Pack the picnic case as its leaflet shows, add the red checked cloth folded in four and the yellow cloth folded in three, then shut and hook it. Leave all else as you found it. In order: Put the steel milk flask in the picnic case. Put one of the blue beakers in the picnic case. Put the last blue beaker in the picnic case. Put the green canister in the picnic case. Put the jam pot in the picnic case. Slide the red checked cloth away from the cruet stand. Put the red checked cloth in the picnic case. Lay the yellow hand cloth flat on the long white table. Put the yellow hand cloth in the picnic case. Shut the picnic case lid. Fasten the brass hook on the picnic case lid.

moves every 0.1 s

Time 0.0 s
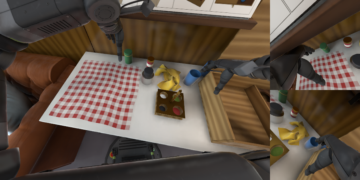C560 R585579310500600500491500600096t515488623i521606624m504606625r487607622l472604602e637569237 L486563339500600500509500400096t515512623i521394624m504394625r487393622l472396602e413531295

R499499499 L499499499
L499500499
R499500499e500499498 Le500499499
Re499496495 Le500496498
Re499493493 L499499499e500493496
Re499491491 L499500499e500492496
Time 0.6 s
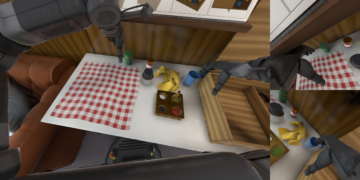C559 R585582311500600500491500600096t515488623i521606624m504606625r487607622l472604602e636570237 L486566340500600500509500400096t515512623i521394624m504394625r487393622l472396602e413533296

Re498490490 Le500491495
Re498488489 Le500490494
Re498485488 Le500487494
Re498484488 Le500488494
Re498484488 Le500487494
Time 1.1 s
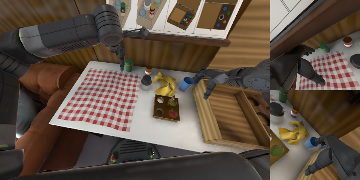C556 R584593317500600500491500600096t515488623i521606624m504606625r487607622l472604602e635574239 L485577346500600500509500400096t515512623i521394624m504394625r487393622l472396602e412539299

Re498484489 Le500487494
Re498484490 Le500487495
Re498484491 L499499499e501488495
Re498485491 Le501488496
Re498486492 Le501489496
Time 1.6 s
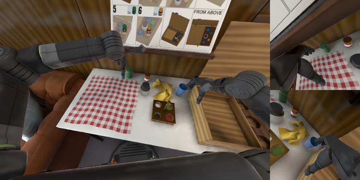C554 R584606323500600500490500600096t515488623i521606624m504606625r487607622l472604602e634578239 L485590351500600500509500400096t515512623i521394624m504394625r487393622l472396602e411545302

R499499499e498489494 L499499499e501490497
R499498499e498491495 Le501492498
Re499494496 L499498500
R499497500
hold
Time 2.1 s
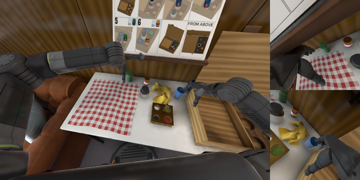C553 R583612325500600500490500600096t515488623i521606624m504606625r487607622l472604602e633581240 L484596353500600500510500400096t515512623i521394624m504394625r487393622l472396602e411548303

hold
hold
hold
hold
Ri501500500r500487501l500497502
Ri502500500m501500500r500460494l502476507
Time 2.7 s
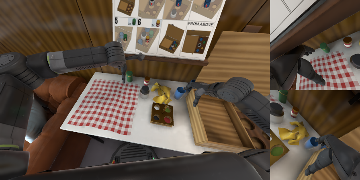C553 R583612325500600500490500600096t515488623i522605624m504606625r487599622l472602603e633580240 L485596353500600500510500400096t515512623i521394624m504394625r487393622l472396602e411548303

Ri502500500m502500500r502439468l506444494
Rm502500500r503449451l507439465
Rr502476453l504462454
Rr501496474l501491465
Rl500500488
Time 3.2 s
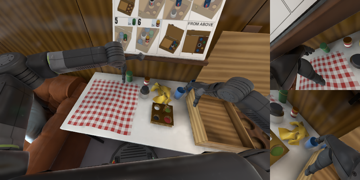C553 R583612325500600500490500600096t515488623i523606624m506606625r490540567l478538563e633580240 L485596353500600500510500400096t515512623i521394624m504394625r487393622l472396602e411548303

Rr500500498l501500498
Rr500500499l501500498e503492499
Rl500501497e506481500
Rl500501497e509473500
Re508474501
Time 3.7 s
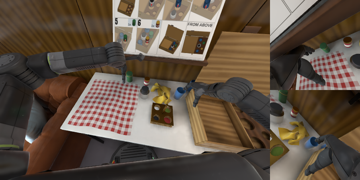C553 R583612325500600500490500600096t515488623i523606624m506606625r490540566l478539560e635575240 L484596353500600500510500400096t515512623i521394624m504394625r487393622l472396602e411548303

hold
hold
hold
R489500503500501501500t500503501i500494501m500497500e503484512 L496500494
R479500507500502502500t500509501i500488501m500491500e506464526 L493500488
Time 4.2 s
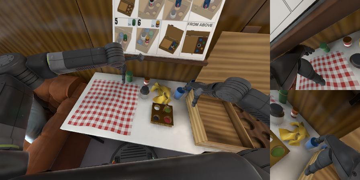C553 R581613326499600500491500600096t515489623i523602625m506605625r490540566l478539559e636570241 L484596352500600500509500400096t515512623i521394624m504394625r487393622l472396602e411548303

R475500509501503503500t500512501i501486501m500488500e506440536 L489501486
R478500509501503503500t500512500i501494500m500488500e499419539 L488501487
R480500508500503503500t500504500i500496500m500495500e490416543 L487500489
R480499508500503503500t500504500m500495500e484435541 L488500489
R477501507500503503500t500508501i500496500e482460538 L486500488500501500500
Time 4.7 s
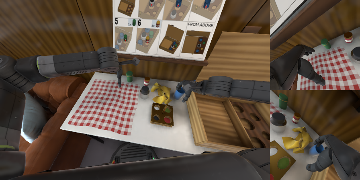C553 R571613330495600500496500600073t515502624i524590626m506591625r490540566l478539559e635536261 L479597347500600500509500400096t515512623i521394624m504394625r487393622l472396602e405548299

R468501511500504504500t500501500i500501500m501500500e477469545 L472498486502502500500
R458501516500505505500t500508500i500496500m500497500r500500499l501500499e468474555 L455496484503503500500
R448501519500506507500t500498500i500501500m500499500r500500501l501500500e462482559 L441495483504503500500
R445501520501506507500i500500499r500500501 L438494483504504500500
R446501519501507507500i500501500r500500501 L439493483504504500500
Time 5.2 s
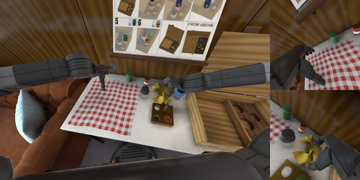C553 R549614338486599501505499600069t515505625i524589625m506589625r490540566l479539559e620524286 L456595339500600506504506400096t515512623i521394624m504394625r487393622l472396602e386548284

R448501519501507507500 L440494483503504500500
R449501518501507507500 L441494483503504500500
R449502518501506507500 L440494483504504500500
R457501515501505506500 L441493483504504500500
R468501512500504505500 L440494483504504500500
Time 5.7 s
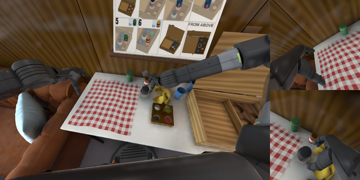C553 R526615347476597504515500599070t515504625i524589626m506589625r490540566l479539559e600526305 L428593332501599512497512401096t515512623i521394624m504394625r487393622l472396602e368550252

R483499506 L441493483504504500500
R494499502 L443494483504503500500
L452494486503503500500
L464495490502502500500
L480497495
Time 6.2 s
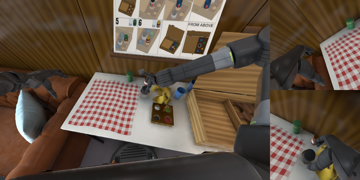C553 R523615348474597504516500599070t515504625i524589626m506589625r490540566l479539559e596527308 L404590326502598517493517402096t515512623i521394624m504394625r487393622l472396602e365550225

L492499498
R501500500
hold
hold
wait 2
R502499500 L503498500
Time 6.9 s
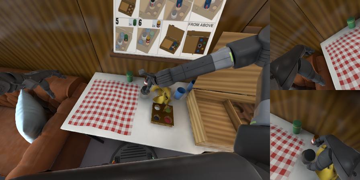C553 R523616348474597504516500599070t515504625i524589626m506589625r490540566l479539559e596527307 L403591325502599517493517402096t515512623i521394624m504394625r487393622l472396602e365550223

hold
hold
R502499500
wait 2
R500505499
R498511499e494504505
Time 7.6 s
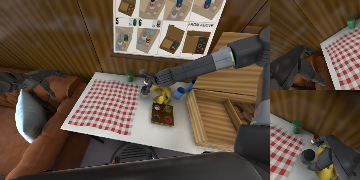C553 R523616348474597504516500599070t515504625i524589626m506589625r490540566l479539559e597527307 L403590326502599517493517402096t515512623i521394624m504394625r487393622l472396602e365550224

R497516499e487504508
R498511499e489501506
hold
L501499499
hold
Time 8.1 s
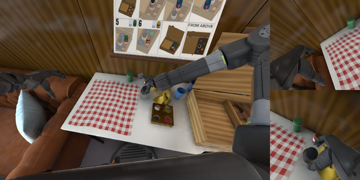C553 R522621348474597504516500599070t515504625i524589626m506589625r490540566l479539559e593528310 L403591326502599517493517402096t515512623i521394624m504394625r487393622l472396602e365550224

hold
R501499500
R501500500500498501500
R501503500500496504500e506501497
R501506501501492508500e511504495
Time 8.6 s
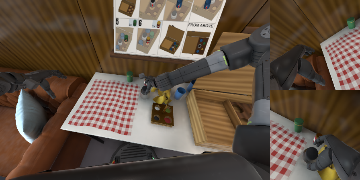C553 R522621348471596503513501599070t515504625i524589626m506589625r490540566l479539559e594528309 L403590325502599517493517402096t515512623i521394624m504394625r487393622l472396602e365550223

R501509501501488512500e512505494
R501509501501487512500e513504494
R502509500501489510500e508502496
R501506500500493507500e504501498
hold
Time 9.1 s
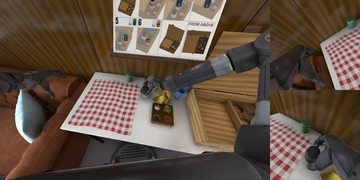C553 R521625348457590498496500600070t515504625i524589626m506589625r490540566l479539559e598529307 L403590325502599517493517402096t515512623i521394624m504394625r487393622l472396602e365550223

R500500500500499501500
hold
R501499499
hold
Rt500503500i500495500m500494500
Rt500509500i500489500m500489500
Rt500510500i500489500m500488500
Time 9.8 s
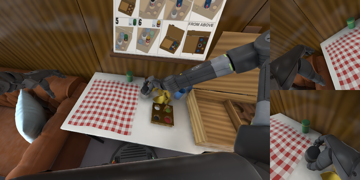C553 R521625348457590498495500600061t515507625i524584626m506584625r490540566l479539559e599529307 L403590325502599517493517402096t515512623i521394624m504394625r487393622l472396602e365550223

Rt500509500i500489500m500488500
Rt500509500i500488500m500489500
Rt500509500i500495500m500501500
Rt500505499i500497499m500497499r500500499
Rt501520495i499491497m500490496r500500497l500500498
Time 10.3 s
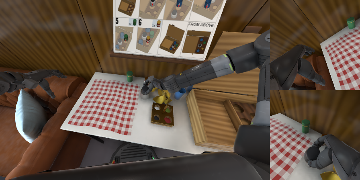C553 R521625348457590498495500600044t515516625i524574626m506575626r490540566l479539559e599529307 L403590325502599517493517402096t515512623i521394624m504394625r487393622l472396602e365550223

Rt503533490i498482495m499481493l500500497
Rt503538488i498480495m499480493r500500497
Rt504539488i498479495m499478493r500500497l501501497
Rt504539487r500500497
R501498500m500479493r500500497l501501498
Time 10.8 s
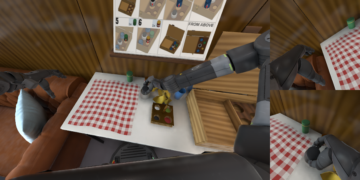C553 R521625348457590498495500600041t515516624i525572625m506573625r490540561l479540555e599529307 L403590325502599517493517402096t515512623i521394624m504394625r487393622l472396602e365550223

R501494499i497480494r500500497l500500498
R501490499
R500487500r500501497l500500498
R501490500t504538488m499480493l500501498
R501493500
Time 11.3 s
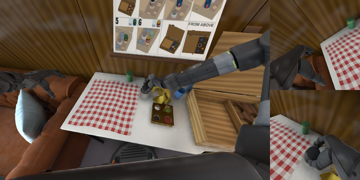C553 R521621348457590498495500600041t515517624i524572626m506573625r490541557l479540552e599526306 L403590325502599517493517402096t515512623i521394624m504394625r487393622l472396602e365550223

Rt504536489i497481495m499481493r499501499
Rl500501499
R501499499t503535490r500501499
R501497498i498482495m500482494r500501499
R503489493500502501500
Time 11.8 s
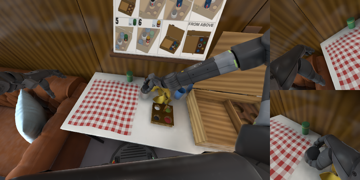C553 R521621348457590498495500600041t515517625i524572626m506573625r490542556l478542551e599525305 L403590325502599517493517402096t515512623i521394624m504394625r487393622l472396602e365550223

R508480488499505501500e515492487
R522472483499508501500e527487475
R537469481499511501500e534482464
R549472482499511501500e538481455
R555478484499511501500e539487450
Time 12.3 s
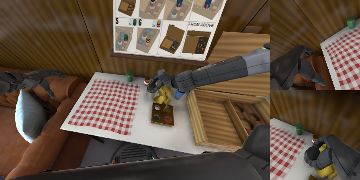C553 R533609341455589503509501600041t515517625i524572626m506573626r490542556l478542551e611519292 L403590325502599517493517402096t515512623i521394624m504394625r487393622l472396602e365550223

R557482486499511500500
R558484486499512500500t503534490r500501500
R558484486498512500500e528493442
R557485486498512500500e519489443
R557484486498512500500e510480444
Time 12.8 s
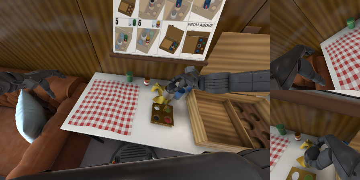C553 R560602335456589510528503596041t515516624i524572626m506573626r490543556l478542551e627516266 L403590326502599517493517402096t515512623i521394624m504394625r487393622l472396602e364550224

R556483486499512500500e499473448
R556480486499513500500e490464451
R555479484499514499500e483463455
R556482482500516499500e482469457
R557487480500517499500e484477459
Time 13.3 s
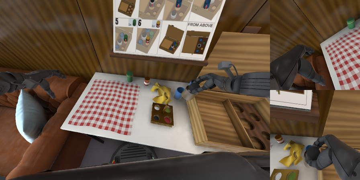C553 R587593327458589519548504587041t515516624i524572626m506573626r490543556l478542551e624502242 L403590326502599517493517402096t515512623i521394624m504394625r487393622l472396602e364550224

R556495478500517499500e490489463
R556500477500518499500e494496465
R555506476500518499500
R555509476500519499500
R554510476500519499500
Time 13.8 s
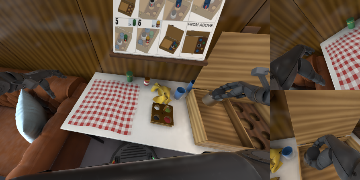C552 R613594317466589531572503570041t515516624i524572626m506573626r490543556l478542551e622502225 L403590326502599517493517402096t515512623i521394624m504394625r487393622l472396602e364550224

R553511476499519499500
R552511477499518499500
R553511477499518499500
R553509477500518499500e500507488
R553508476500519499500e500505491
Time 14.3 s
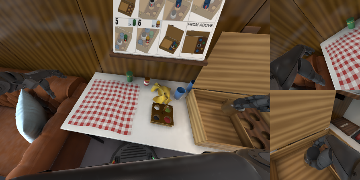C552 R640600305478589539590503544041t515516624i524572626m506573626r490543556l478542551e622506216 L403590326501599517493517402096t515512623i521394624m504394625r487393622l472396602e364550224

R552507477500519499500
R552506477500518500500
R552506477499518500500
R550507479499517500500
R534514486499512499500
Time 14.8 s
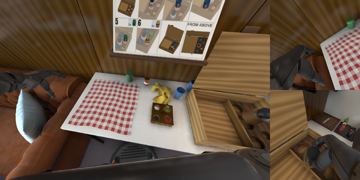C552 R665604294490589544599503516041t515516624i524572626m506573626r490543556l478542551e624509215 L403590326501598517493517402096t515512623i521394624m504394625r487393622l472396602e364550224

R517521494500506499500
R504522499
R500516501
R499507501
hold
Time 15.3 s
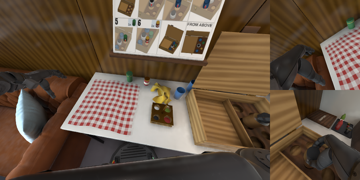C552 R670613292493589544599502510041t515516625i524572626m506573626r490543556l478542551e628517214 L403590326501599517493517402096t515512623i521394624m504394625r487393622l472396602e364550224

hold
hold
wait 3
R498498501
R497498502
hold
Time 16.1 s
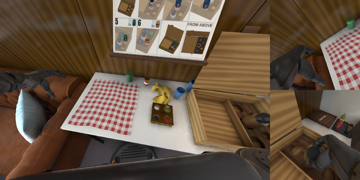C552 R670613293493589544599502510041t515516624i524572626m506573626r490543556l478542551e628517214 L403590326501599517493517402096t515512623i521394624m504394625r487393622l472396602e364550224

hold
hold
hold
Re500503496
Re500510489
Re500517483
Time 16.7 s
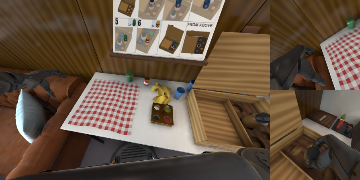C552 R670613293493589544599502511041t515516625i524572626m506573626r490543556l478542551e628519213 L403590326501599517493517402096t515512623i521394624m504394625r487393622l472396602e364550224

Re500521481
Re500522481
Re500524481
Rt502534490m500482493e499526481
Re498528482
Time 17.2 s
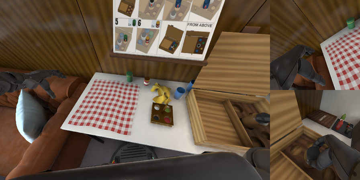C552 R669613293493589544599502510041t515516624i524572626m506573626r490543556l478542551e628530204 L403590326501599517493517402096t515512623i521394624m504394625r487393622l472396602e364550224

Re497530482
Re497531484
Re496533484
Re496534488
Re494536487
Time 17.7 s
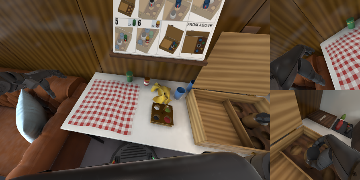C552 R669613293493589544599502510041t515516624i524572626m506573626r490543556l478542551e627546197 L403590326501599517493517402096t515512623i521394624m504394625r487393622l472396602e364550224

Re493538489
Re493538492
hold
hold
hold
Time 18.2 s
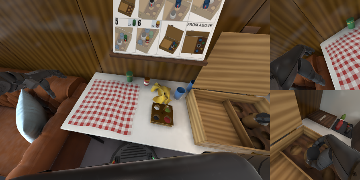C552 R669613293493589544599502510041t515516624i524572626m506573626r490543556l478542551e625559194 L403590326501599517493517402096t515512623i521394624m504394625r487393622l472396602e364550224

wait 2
R499500501
R499502502500500499500
R499504502501500498500
R500504502
R499505501
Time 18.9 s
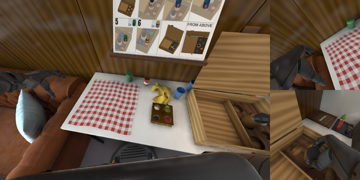C552 R669615293495589545599501511041t515516624i524572626m506573626r490543556l478542551e624560194 L403590326501599517493517402096t515512623i521394624m504394625r487393622l472396602e364550224

R500505501
R499505501t504535490i497481495
R500504501
R499498501
hold
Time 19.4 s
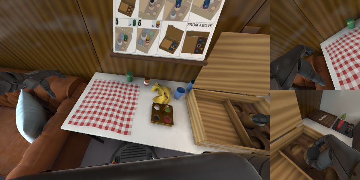C552 R670617293495589545599500510041t516516625i523572626m506572625r490543556l478542551e625561195 L403590326501598517493517402096t515512623i521394624m504394625r487393622l472396602e364550225

hold
hold
hold
hold
hold
R499496500
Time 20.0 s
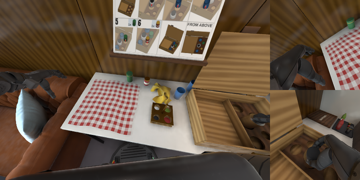C552 R670616293495589545599500510041t516516625i523572626m506572625r490543556l478542551e625560195 L403590326501599517493517402096t515512623i521394624m504394625r487393622l472396602e364550224

R499493501
R499491501
R499492502t502536489
R499494501
hold
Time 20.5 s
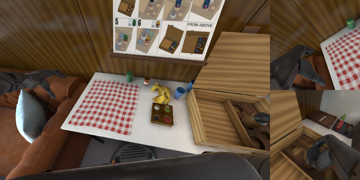C552 R669614293495589545599500510041t515516624i523572626m506572625r490543556l478542551e625559194 L403590326501599517493517402096t515512623i521394624m504394625r487393622l472396602e364550224

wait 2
R500499501
R500501501
R500503501501500501500
R500505500
R500505500
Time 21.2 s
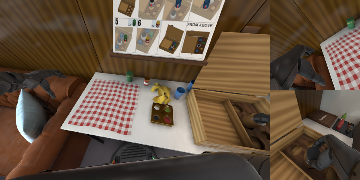C552 R670616293494589546599501510041t515516624i523572626m506572625r490543556l478542551e625560194 L403590326501599517493517402096t515512623i521394624m504394625r487393622l472396602e364550224

R500505500
R499504501
R499505501
R499498501
hold
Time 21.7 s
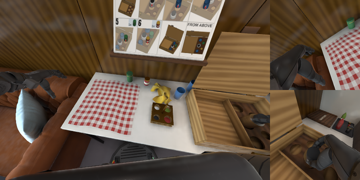C552 R670616293494589546599501510041t515516624i523572626m506572625r490543556l478542551e625560195 L403590326501598517493517402096t515512623i521394624m504394625r487393622l472396602e364550225

hold
hold
hold
hold
R499494501
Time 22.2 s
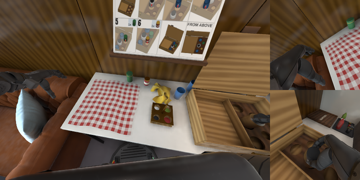C552 R670616293494589546599501510041t515516624i523572626m506572625r490543556l478542551e625560194 L403590326501599517493517402096t515512623i521394624m504394625r487393622l472396602e364550224

R499490501
R499490501
hold
hold
hold
R500500501
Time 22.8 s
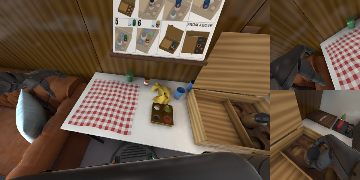C552 R670614293494589546599501510041t515516624i523572626m506572625r490543556l478542551e625559194 L403590326501599517493517402096t515512623i521394624m504394625r487393622l472396602e364550224

R500502501
R499504500
R499504500
R499504500
R499504501
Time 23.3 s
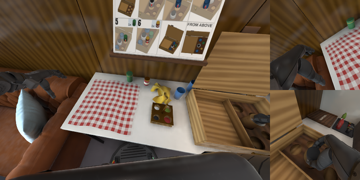C552 R670617293494589546599501510041t515516624i523572626m506572625r490543556l478542551e625560194 L403590326501599517493517402096t515512623i521394624m504394625r487393622l472396602e364550224

R499505501
R499506501
R500506502
R500505501
R499504501t504537489i498481494
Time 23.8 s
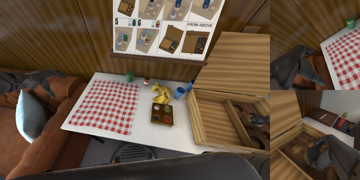C552 R670620293494589546599501511041t515516624i523572626m506572625r490543556l478542551e625561195 L403590326501599517493517402096t515512623i521394624m504394625r487393622l472396602e364550224

R499504500
R499504501
R500505501
R500505501
R500505501
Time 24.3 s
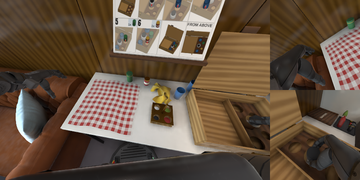C552 R670623293494589546599501510041t515516624i523572625m506572625r490543556l478542551e625562195 L403590326501599517493517402096t515512623i521394624m504394625r487393622l472396602e364550224

R499503501
hold
R499498500
Rt504538488m499482493
hold
